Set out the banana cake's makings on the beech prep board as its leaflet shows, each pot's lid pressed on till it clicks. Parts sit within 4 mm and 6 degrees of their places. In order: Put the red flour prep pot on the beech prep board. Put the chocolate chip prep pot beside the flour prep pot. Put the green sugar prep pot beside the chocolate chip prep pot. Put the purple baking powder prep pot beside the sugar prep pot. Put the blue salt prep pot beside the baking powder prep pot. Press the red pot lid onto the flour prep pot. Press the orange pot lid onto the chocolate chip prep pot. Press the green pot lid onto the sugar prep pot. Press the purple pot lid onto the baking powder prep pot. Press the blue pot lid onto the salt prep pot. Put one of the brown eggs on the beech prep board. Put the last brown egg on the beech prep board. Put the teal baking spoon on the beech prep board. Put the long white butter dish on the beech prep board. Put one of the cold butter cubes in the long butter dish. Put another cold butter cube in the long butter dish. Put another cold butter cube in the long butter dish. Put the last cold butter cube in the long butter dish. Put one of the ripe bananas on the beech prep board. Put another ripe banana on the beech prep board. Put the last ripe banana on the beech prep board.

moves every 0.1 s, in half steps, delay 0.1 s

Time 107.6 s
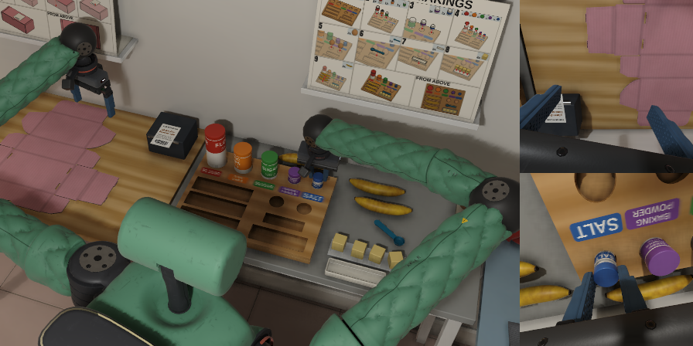C547 R545825549506598519405500531030e623737447 L391782573500600500414500552110e300781504

R501502497
R501500497
hold
hold
R501504497
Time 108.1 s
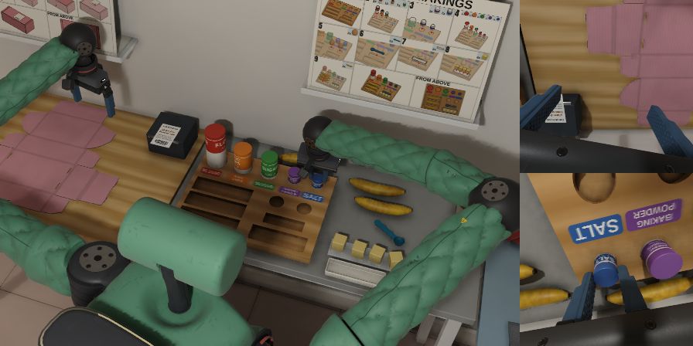C547 R545826549506598519405500531030e623738448 L391782573500600500414500552110e300781504

R501510497
R501514497
R501518497
hold
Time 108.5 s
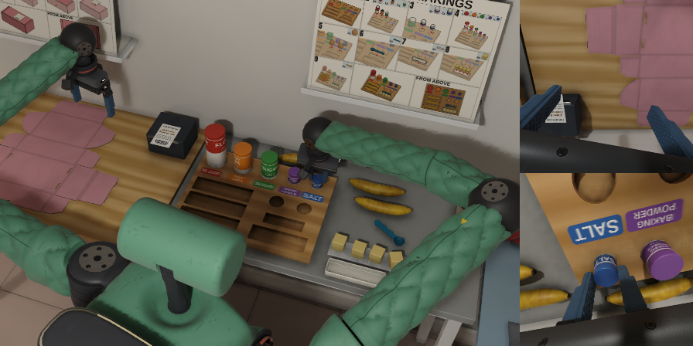C547 R545827549507598519405500531030e623738448 L391782572500600500414500552110e300781504

hold
R501510497
R501504497
R501498497e495500507
R501494497
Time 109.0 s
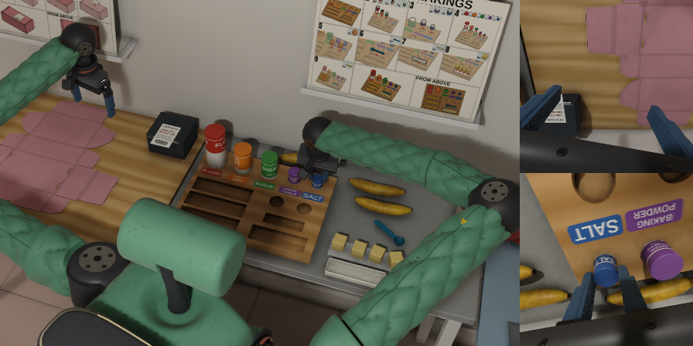C547 R545827549506598519405500531030e623738448 L391782573500600500414500552110e300781504

R500494496
R500494496
hold
R501496497
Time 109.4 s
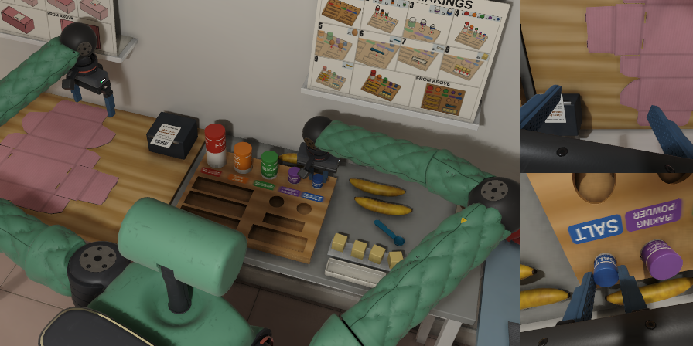C547 R545826549506598519405500531030e623737448 L391782573500600500414500552110e300781504

hold
R501500497
R501502497500500500510
hold
hold
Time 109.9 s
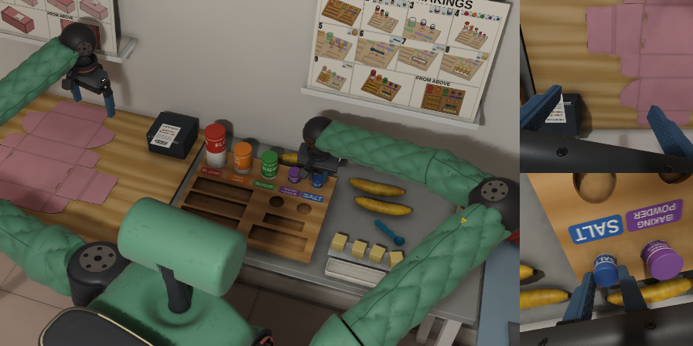C547 R545826549506598518405500531030e623738448 L391782573500600500414500552110e300781504

hold
R501496497
R500486496
R499476494
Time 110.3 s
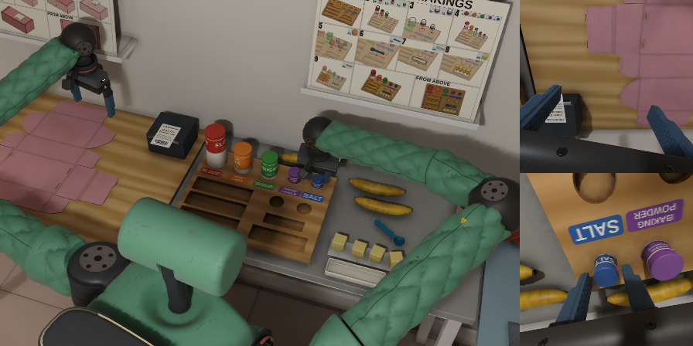C547 R545826549506598518405500531040e623738448 L391782573500600500414500552110e300781504

R504470489
R514466487501498502523
R537470480e517496472
R562476472e527498456
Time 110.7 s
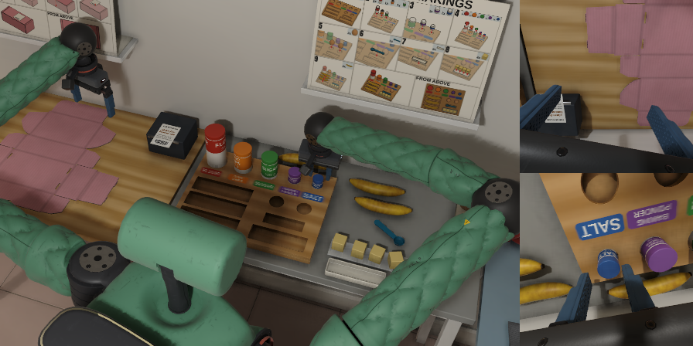C547 R546821547506598519405500530040e625736445 L391782573500600500414500552110e300781504

R582484467e537510444
R596488465e543518437
R602492462e543520433
R602496462e540522432
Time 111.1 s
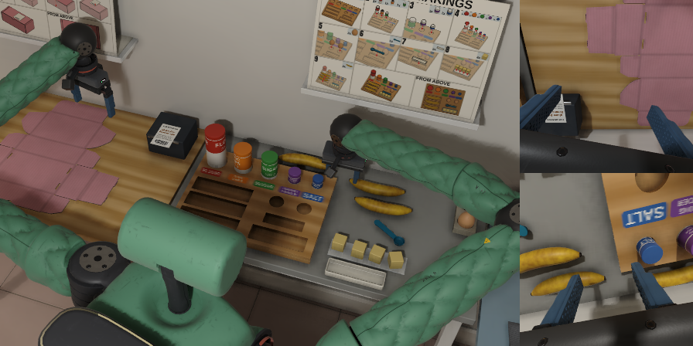C547 R564817541505598519405499530063e633736430 L391782573500600500414500552110e300781504

R603500461e537526433
R606500462e534526433
R604498463e530524437
R604500463e527528440
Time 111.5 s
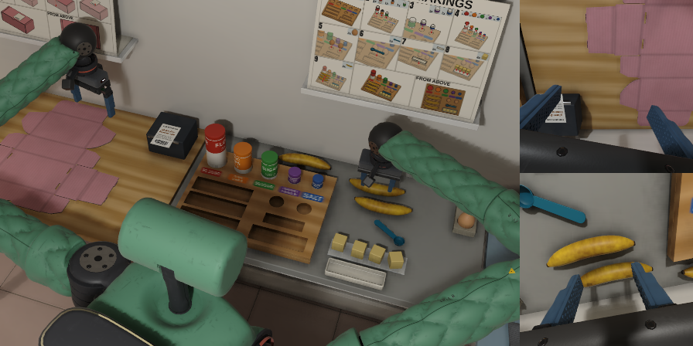C547 R587817533505598519405499530063e642741413 L391782573500600500414500552110e300781504

R604500463501498497500e524526440
R604502463e521526441
R602498464e518526445
R604498463500500500500e515524448
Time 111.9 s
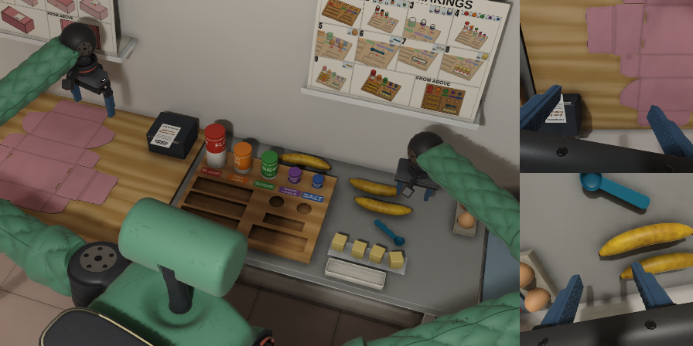C547 R610818526506598519404500529063e648746397 L391782573500600500414500552110e300781504

R604498463e512522452
R600500463e510522457
R589506468e509522467
R575510475e506518480
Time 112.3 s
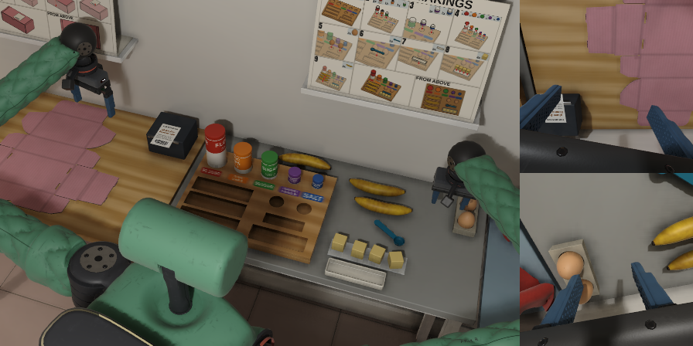C547 R632818518505598519404499529063e652751384 L391782573500600500414500552110e300781504

R549512483
R529508491
R512504497
R503500496
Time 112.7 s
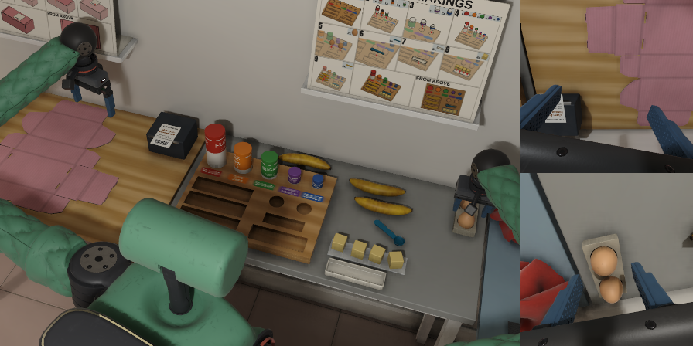C547 R644821515505598519404500529063e653755379 L391782573500600500414500552110e300781504

R501498497500498500500
R501498497
R499498498500500500500
hold
